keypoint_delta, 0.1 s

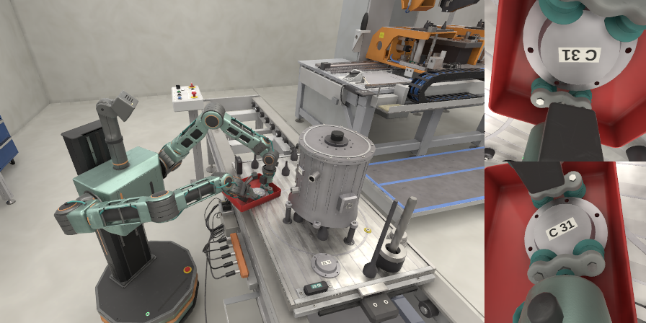R 57 806 1027, 50 68 53, 71 2 -70, 40. L 116 824 1084, -8 99 -7, -71 -1 71, 40. Camera 830, 0 51 86, 100 1 0

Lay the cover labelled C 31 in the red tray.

R497499499500499500500499500 L503500502499501500499501500
